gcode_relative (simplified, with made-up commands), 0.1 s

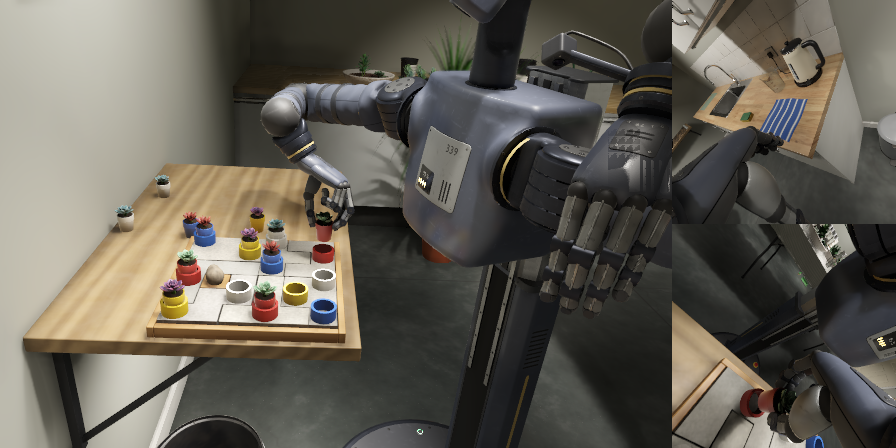R 251 -175 970, 13 22 -97, -93 36 -4, 30, tips 15 22 125, 24 67 125, 7 67 126, -10 42 59, -22 40 53. L 231 399 1190, 0 0 -100, -87 -50 0, 96, tips 15 12 123, 21 -106 124, 4 -106 125, -13 -107 122, -28 -104 102. Camera 591 691 1410, -35 -83 -43, -93 36 6

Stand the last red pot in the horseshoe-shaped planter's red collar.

T1 G91 G1 X-0.6 Y0.2 Z-0.9 A0.0 B0.0 C0.0 S14.9
